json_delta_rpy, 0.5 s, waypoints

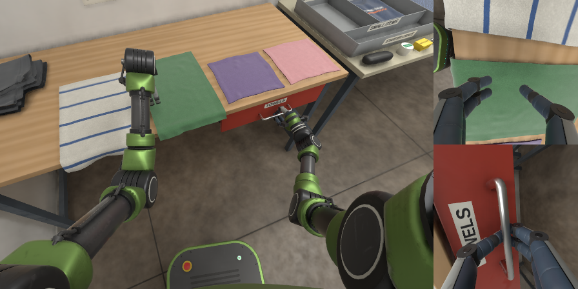R 715 -392 691, 84 21 -50, -48 -12 -87, 0, tips 0 -4 142, 12 1 144, -12 2 143. L 717 155 890, 13 4 -99, 96 25 13, 45, tips 0 32 145, 12 -31 146, -12 -30 147. Base. Head -8 58. Camera 104 -11 1468, 52 -7 -85, -14 -99 0

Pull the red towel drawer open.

{"right": {"position": {"x": -12.9, "y": -3.1, "z": -0.3}, "thumb": {"thumb_x": 0.0, "thumb_y": 17.2, "thumb_z": -10.4}, "index": {"index_x": 0.0, "index_y": -14.6, "index_z": -8.3}, "middle": {"middle_x": 0.0, "middle_y": -12.1, "middle_z": -5.5}}, "left": {"position": {"x": -0.4, "y": -0.1, "z": 0.2}, "thumb": {"thumb_x": 0.0, "thumb_y": -0.5, "thumb_z": 0.8}, "index": {"index_x": 0.0, "index_y": -0.2, "index_z": 0.0}, "middle": {"middle_x": 0.0, "middle_y": -0.3, "middle_z": 0.1}}, "base": {"forward": -0.3, "left": 0.0, "turn_left": 0.0}}
